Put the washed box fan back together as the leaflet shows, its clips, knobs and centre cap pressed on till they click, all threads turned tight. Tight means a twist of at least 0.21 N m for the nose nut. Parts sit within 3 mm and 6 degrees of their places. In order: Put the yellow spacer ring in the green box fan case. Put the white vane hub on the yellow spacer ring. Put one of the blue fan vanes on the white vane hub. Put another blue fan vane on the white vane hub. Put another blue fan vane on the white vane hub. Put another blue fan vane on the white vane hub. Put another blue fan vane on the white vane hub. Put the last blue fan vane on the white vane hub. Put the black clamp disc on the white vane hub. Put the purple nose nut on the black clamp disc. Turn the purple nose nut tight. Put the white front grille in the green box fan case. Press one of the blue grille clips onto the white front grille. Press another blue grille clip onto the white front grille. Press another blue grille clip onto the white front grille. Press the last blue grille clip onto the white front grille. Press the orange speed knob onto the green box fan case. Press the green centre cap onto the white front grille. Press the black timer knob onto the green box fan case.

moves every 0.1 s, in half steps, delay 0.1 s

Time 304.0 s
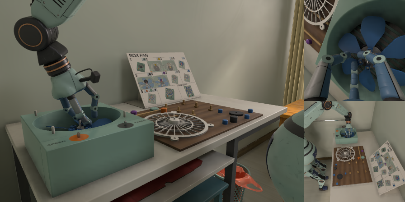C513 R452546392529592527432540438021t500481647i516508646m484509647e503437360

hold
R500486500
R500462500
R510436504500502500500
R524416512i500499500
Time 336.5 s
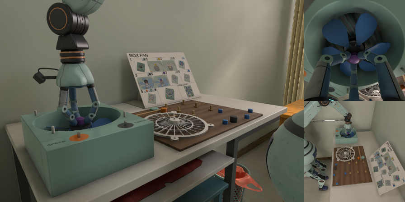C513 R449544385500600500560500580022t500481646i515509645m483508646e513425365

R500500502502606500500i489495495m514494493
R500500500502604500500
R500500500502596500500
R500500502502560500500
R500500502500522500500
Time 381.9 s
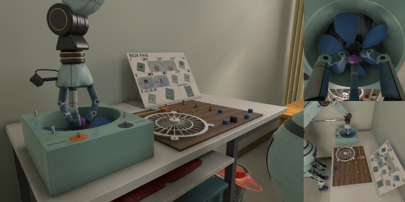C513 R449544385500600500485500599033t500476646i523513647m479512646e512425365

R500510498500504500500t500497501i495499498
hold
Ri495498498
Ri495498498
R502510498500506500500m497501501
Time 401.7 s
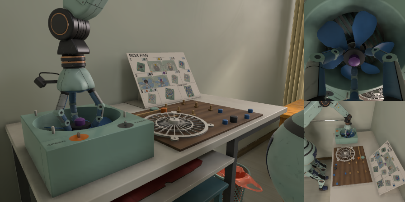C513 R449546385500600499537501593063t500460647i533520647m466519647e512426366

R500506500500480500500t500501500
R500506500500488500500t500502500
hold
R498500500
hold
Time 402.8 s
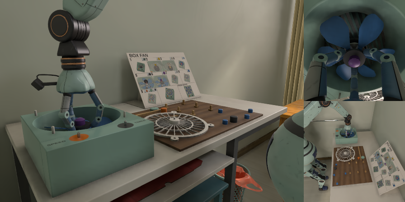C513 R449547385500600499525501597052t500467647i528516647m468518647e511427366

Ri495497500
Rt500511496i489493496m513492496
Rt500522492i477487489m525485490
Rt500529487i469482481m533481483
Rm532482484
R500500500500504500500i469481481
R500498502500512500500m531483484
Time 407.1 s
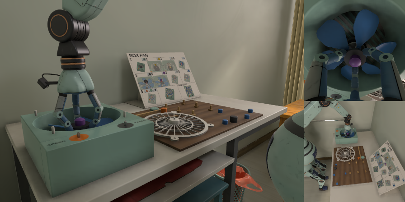C513 R449547384500600500558500581046t500470646i529514646m474517645e511427366

Rt502527488
Rt502527488m518470486
R498500502502502502500t502527488
R498500502500494502500t502527488
R498500502500490502500t502527488
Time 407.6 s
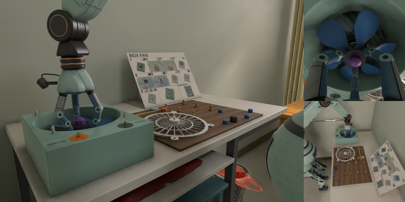C513 R449547384501600500554500584046t500470646i528515646m473516646e511427365

R500500502500490502500t502527488i461490479
R500500502t502527488i462489479m521473485
Rt502527488
Rt502527488i464487480m522475486
Rt502527488m522476486
R500500500500504502500t502527488
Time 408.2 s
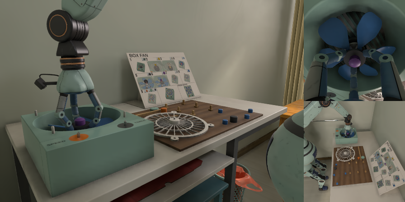C513 R449547385501600500548500588046t500470646i526516646m471514646e511427366

R500500500500498502500t502527488
R500500500499494504500t502527488i464486479
R500500500501492504500t502527488m523478486
R500500500500492502500t502527488i465485479m523479487
R500500500500496502500t502527487i466484479m524480487
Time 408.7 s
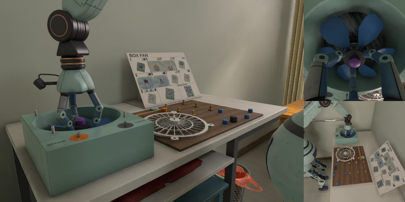C513 R449547385500600500540500592046t500470646i524517646m469512645e511427366

Rt502527488m525482488
Rt502527488i467482479
Rt502527488m525483488
Rt501521492i474486486m520487492
Rt501507498i490495497m507495498
Rt500499500i501501500m499500500
Rt500497500i502502500m498501500
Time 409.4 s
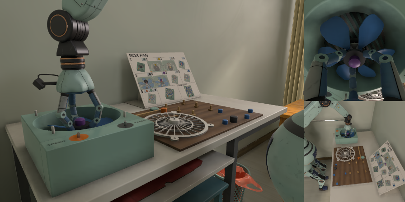C513 R449547385500600500539500592048t500469647i525517647m468512646e511427366

Rt500496499i503503499m496502500
Rt500494500i506503500m496505501
R500502500500500500500i506501500m496507501
Rt500498500m496508501
R500500500i502499500m496509502
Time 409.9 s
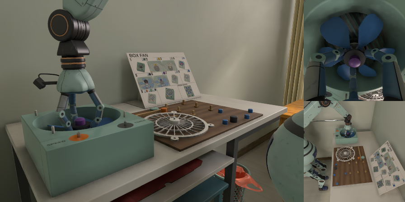C513 R449547384500600500540500592059t500462647i532520646m466515645e511427366

R500490500m498505501
R500476500m503499500
R500466500m504497500
R500466500
R500478500
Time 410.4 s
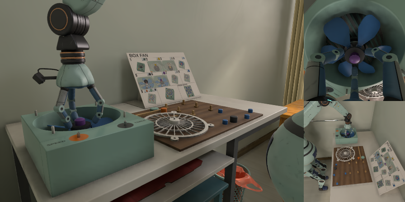C513 R449542385500600500540500592061t500462646i533519646m466520647e514423365

R500492500
hold
hold
R500504500t500505500i495497500m505496500
R500506500t500511500i490494500m511493500
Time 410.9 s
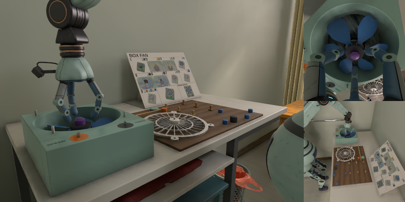C513 R449540385500600500540500592058t500463646i532519646m468519647e514423365

R500508500t500511500i490494500m511494500
R500508502t500503499i496497499m505497498
R500508502t500513495i484490493m517490492
R500508500t500504499i494497498m506496498
R500508500t500514495i483491492m517490492
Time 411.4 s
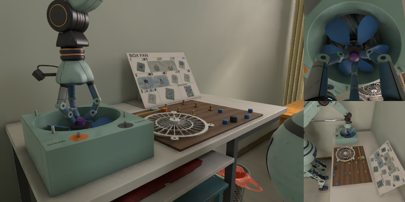C513 R449542385500600500540500592021t500479644i516509643m485509643e513424365

R500506500t500517492i480488488m521488487
Rt500512495i486491492m517491491
R498506498t500488506i509505505m492506504
Rt500486507i510506506m491507505
R498508498t500485506i512507506m490508505
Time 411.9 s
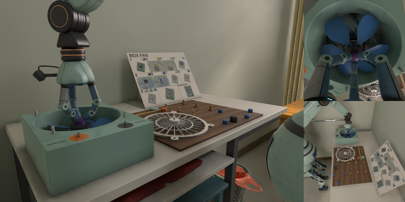C513 R449543385500600500540500592027t500477646i518510645m482511645e513424365

Rt500501502i505503502m495503502
Rt500508499i499500499m501499499
Rt500509499i497498499m502498499
Rt500508498i498499499
Rt500507499
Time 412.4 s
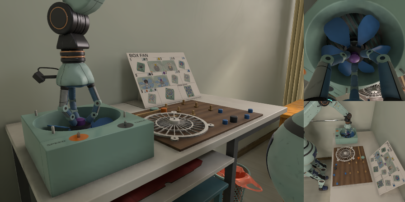C513 R449543385500600500540500592030t500481647i521512647m478513647e513424365

Rt500504498i496498498m504498498
Rt500508496i489494496m511494496
Rt500514492i483490491m517490491
Rt500517491i482489490m519489490
hold
R500498502502502500500i483491491
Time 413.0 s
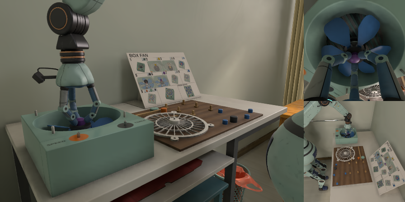C513 R449544385500600500540500592021t500483646i517509645m483510645e513424365

R500498502502518500500m517489490
R502498502500536500500
R500498502500544500500
R500498502500544500500i482493491m515487491
R500498502500544500500m513485491
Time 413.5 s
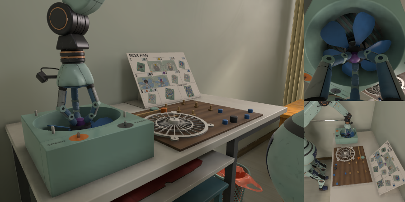C513 R449544384500600500562500579021t500483646i518507645m485513645e513424365

R499498504502542500500i480495490m512484491
R497498504502526500500i478497490m510483491
R497498504500512500500i477499490m510485492
R499498506
Ri476499489m513490492
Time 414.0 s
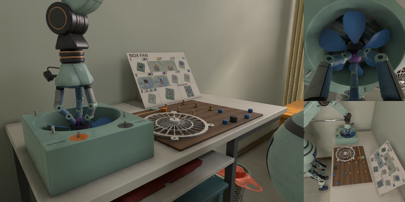C513 R449543384500600500579500562020t500484646i520505645m483507644e513424365

Rt500512494i484495493m511494495
Rt500504498i494499498m504498498
Rt500499500i501500500m499500500
Rt500497500i503502500m498501500
Rt500497499i504503500m498501499
Rt500499499i502502500
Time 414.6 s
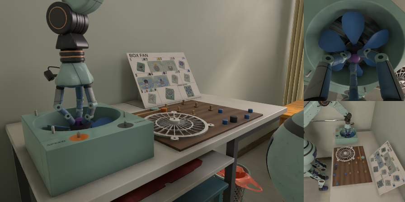C513 R449543385500600500579500561026t500480647i521506645m480508645e513424365

Ri499500500m499501500
hold
Rm501500500
Rm502499500
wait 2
Rt500495500i502504501m498503501
Ri502505502m497505502
Ri502505501m496505502
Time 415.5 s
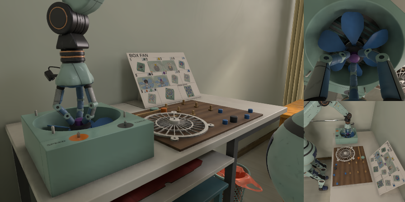C513 R449543385500600500579500561030t500476646i522508646m480509645e513424365

Rm498503501
R500500500500490500500t500499500i500502500
R500500500500474500500
R500500500500464500500i500501500
R498500500500462500500
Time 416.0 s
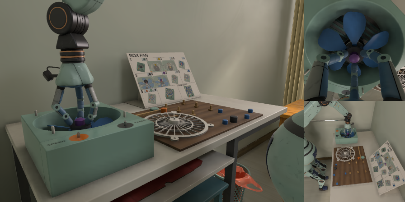C513 R449543385500600500571500571037t500474646i523513646m477513646e513424365

R498500500500470502500
hold
R502500500500496500500
hold
hold
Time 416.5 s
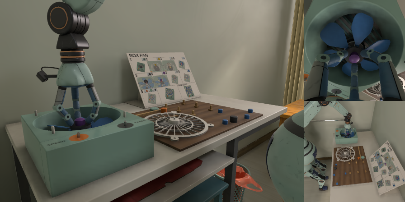C513 R449543385500600500557500582037t500473646i523513646m477513646e513424365

hold
R498502500t500504500i496498500m504498500
hold
Ri496498500m504498500
Rt500504500i496498500m504498500
Rt500503501i496498500m499500500
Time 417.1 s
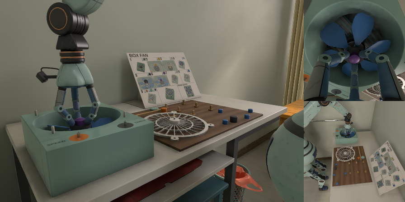C513 R449544385500600500557500582028t500478646i519511646m481512647e513424365

R500500500t500503501i496498500m499500500
Rt500504500i496498500
Rt500505500i501500500
Rt500504498i495497497m505497498
Rt500510495i487492493m514492494
Rt500512494i483490491m516491492
hold
R500498500500504500500i485491492
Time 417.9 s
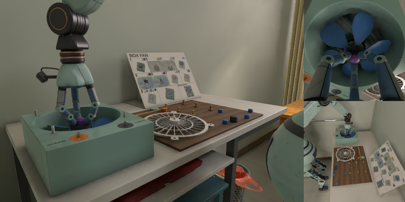C513 R449544385500600500557500582022t500483646i515509646m482510646e513424365

R500498500500524500500m514493493
R500498500500544500500
R500498500500552500500
R500500500500554500500t500512494i482493491m513490493
R502500500500554500500i482495492m510488494
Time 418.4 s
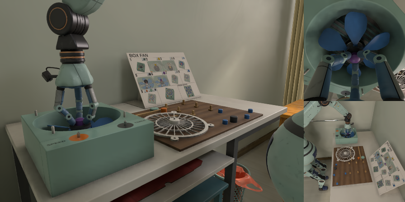C513 R449544385500600500580500560021t500483646i517506646m484513646e513425365

R502498498500550500500i481497491m511486493
R502498498500532500500t500513493i479498490m512483491
Rt500514493i476499489m513481490
Rt500515492i475499488m513479489
Ri475500488
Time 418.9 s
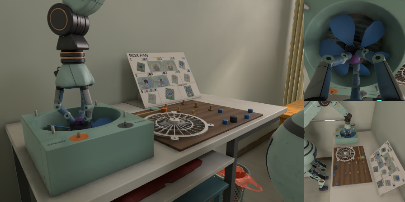C513 R449544385500600500594501534020t500483646i517502645m486515645e513425365

Rt500511494i482497491m512486492
Rt500504498i493500498m503494498
Rt500499500i501501500m499500500
R500496498t500497500i502502500m497501500
Rt500496500i503503500m495502500
Rt500492500i506508500m491501500
Ri506509501m494499501
Ri503508501m497498501
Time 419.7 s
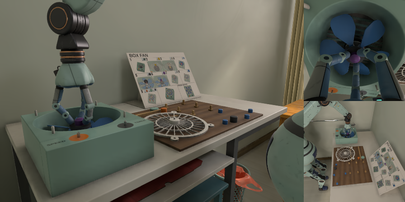C513 R449543385500600500594500534034t500476646i523507646m479516646e513424365

Ri500504501m499498501
Ri499502500m500498500
Rt500500501
Rm500499500
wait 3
R500500500500472500500
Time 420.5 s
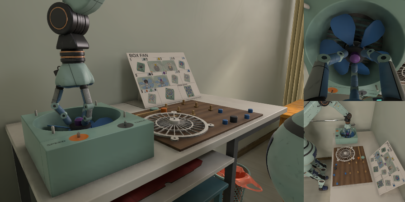C513 R449543385500600500594500534038t500473647i524513647m477513647e513424365

R500500500500444500500
R500500500500436500500
R500500500500440500500
R500500500500462500500
hold
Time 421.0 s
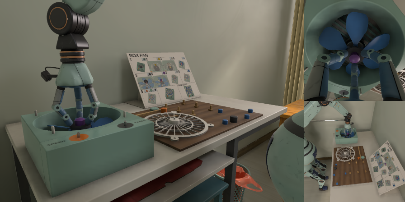C513 R449543385500600500567500574038t500473647i524513647m477513647e513424365

hold
Rt500506500i496498500m504497500
hold
Rt500506500i495498500m505497500
Rt500506500i495498500m505498500
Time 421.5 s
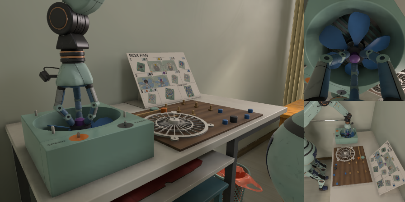C513 R449543385500600500567500574028t500479647i520511647m481511647e513424365

Rt500506500i496497500m505498500
Rt500501500i496497500m500500499
Rt500503498i498499499m503498498
Rt500513494i486492493m516491492
Rt500521489i477487485m525485485
Rt500522488i476486484m526485484
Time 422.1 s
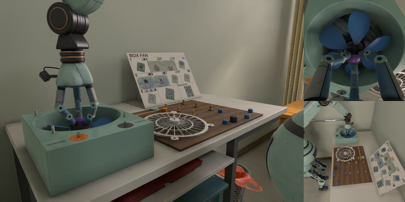C513 R449543385500600500567500574021t500483647i516509647m483510646e513424365

R500500502500502500500t500523487i474485482m528484482
R500500502500518500500t500525486i471483479m530483479
R500498502500536500500t500527484i468482476m532481476
R500498502502544500500
R500498502502544500500
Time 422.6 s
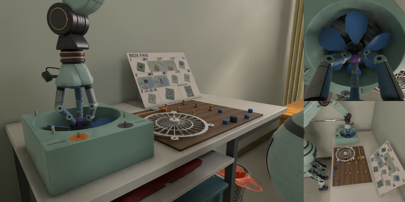C513 R449544384500600500579500562020t500484646i517507646m485511646e513424365

R500498502500544500500i467486476m530478476
R500498502500542500500t500524486i468490479m526477479
R502498500500526500500t500525485i467491478m526475478
Rt500526484i465492476m527472476
Ri464493476m526472476
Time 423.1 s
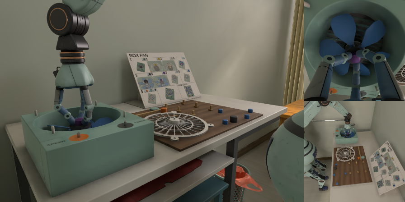C513 R449544385499600500594501534019t500485646i518503645m488514646e513424365

Ri464494476m525471476
Rt500520489i471492482m523478482
Rt500507497i490498496m508492496
R500496500t500499500i501501500m499500500
Rt500497500i502502500m497501500
Rt500496500i503503500m496502500
Rt500491500i505507500m491501500
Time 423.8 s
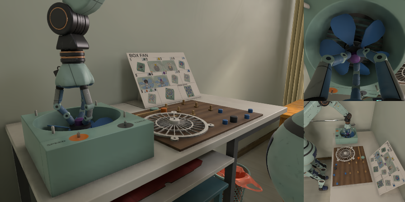C513 R449543385499600500594501534026t500481647i521505646m485516646e513424365

Ri504508501m491499500
Ri502506501m495498501
Ri500503500m498498500
hold
Ri499501500m500499500
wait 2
R500474500
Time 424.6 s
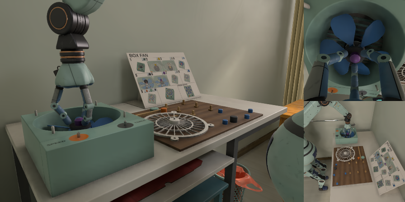C513 R449543385500600500594500534038t500473647i523513646m477514647e513424365

R502448502500498500500
R513432506500488500500
R524434512500474498500t500497500i503502500m497501500
R537456521500454498500
R550486529500438500500
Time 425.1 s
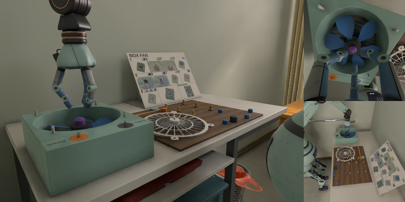C513 R452529387500600500588500547041t500471647i524514647m476514647e521414364

R555500532500432500500
R556502530502432500500
R556502530502432500500
R555502532502432498500
R553502531500432498500
